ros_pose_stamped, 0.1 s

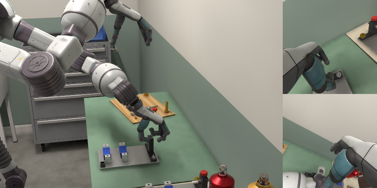R 700 -123 523, 0 0 -100, 100 0 0, 119, tips 21 -14 152, 30 130 154, 6 130 155. L 787 -212 93, -2 -13 -99, -99 -15 4, 17, tips 24 -32 133, 26 -84 135, 9 -54 93. Camera 699 -1644 892, 3 93 -37, 100 -3 -2
right_pose: {position: {x: 0.7002, y: -0.1229, z: 0.5234}, orientation: {x: -0.707, y: -0.707, z: 0.000, w: 0.002}}
right_gripper: {position: 0.1190}
right_thumb: {thumb_x: 0.0213, thumb_y: -0.0136, thumb_z: 0.1519}
right_index: {index_x: 0.0299, index_y: 0.1296, index_z: 0.1536}
right_middle: {middle_x: 0.0057, middle_y: 0.1303, middle_z: 0.1545}
left_pose: {position: {x: 0.7874, y: -0.2120, z: 0.0931}, orientation: {x: 0.759, y: -0.648, z: 0.035, w: 0.056}}
left_gripper: {position: 0.0167}
left_thumb: {thumb_x: 0.0242, thumb_y: -0.0323, thumb_z: 0.1330}
left_index: {index_x: 0.0256, index_y: -0.0844, index_z: 0.1354}
left_middle: {middle_x: 0.0085, middle_y: -0.0544, middle_z: 0.0925}

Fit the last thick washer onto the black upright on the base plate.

right_pose: {position: {x: 0.7001, y: -0.1225, z: 0.5231}, orientation: {x: -0.708, y: -0.707, z: 0.000, w: 0.002}}
left_pose: {position: {x: 0.7824, y: -0.1863, z: 0.1361}, orientation: {x: 0.759, y: -0.649, z: 0.029, w: 0.049}}
left_thumb: {thumb_x: 0.0248, thumb_y: -0.0321, thumb_z: 0.1330}
left_index: {index_x: 0.0256, index_y: -0.0843, index_z: 0.1354}
left_middle: {middle_x: 0.0086, middle_y: -0.0544, middle_z: 0.0926}
